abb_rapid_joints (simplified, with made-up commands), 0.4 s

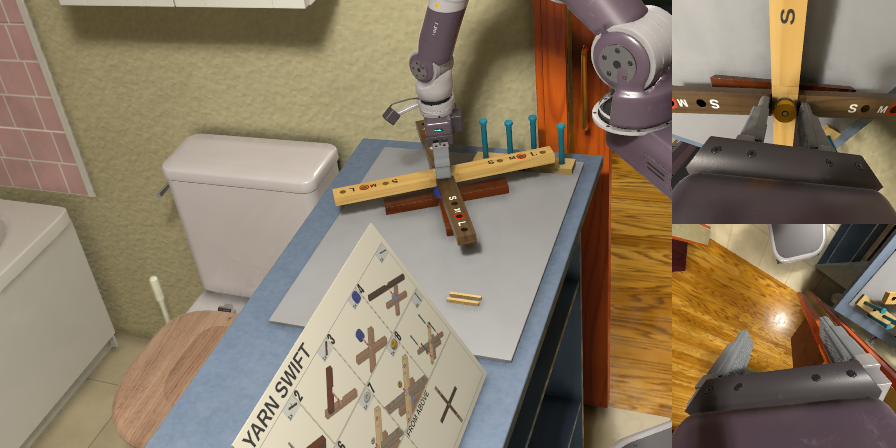R joints -9 -4 22 125 0 38 10, 319 -145 311, 0 0 -100, 0 100 0, 94. L joints 28 44 32 81 0 23 -138, 426 383 92, 0 0 -100, 94 -34 0, 41. Torso joints 866. Base. Camera -1062 898 1078, 81 -15 -57, -29 -94 -16
T_ROB_R: MoveAbsJ [-9.5,-4.2,21.6,125.1,-0.1,37.5,9.5], v10, fine, tool0;
T_ROB_R: g_MoveTo 94.0;
T_ROB_L: MoveAbsJ [28.0,43.7,31.6,81.1,0.3,23.3,-137.8], v10, fine, tool0;
T_ROB_L: g_MoveTo 41.1;
Set_torso [865.6];
Set_base [0.0,0.0,0.0];

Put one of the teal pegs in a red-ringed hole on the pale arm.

T_ROB_L: MoveAbsJ [26.1,34.4,29.5,86.3,0.3,29.9,-132.8], v200, fine, tool0;
Set_base [0.1,0.0,0.0];
